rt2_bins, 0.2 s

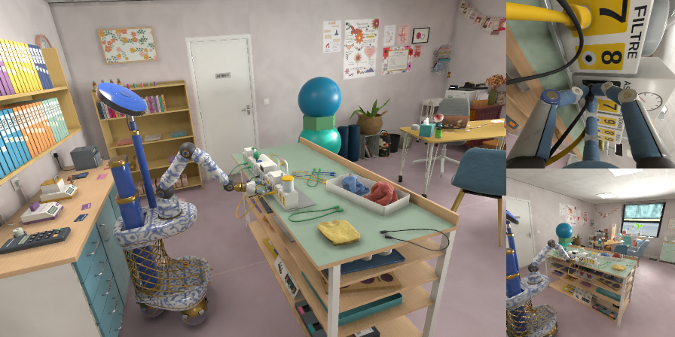R 690 -174 905, 96 -9 -27, 17 -59 79, 7, tips 0 -12 145, 11 3 145, -9 8 144. Base. Camera 256 -1672 1660, 21 91 -36, 96 -26 -8

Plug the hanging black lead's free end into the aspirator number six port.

0 128 128 128 128 128 128 218 128 128 128 128 128 128 128 128 128 128 128 128
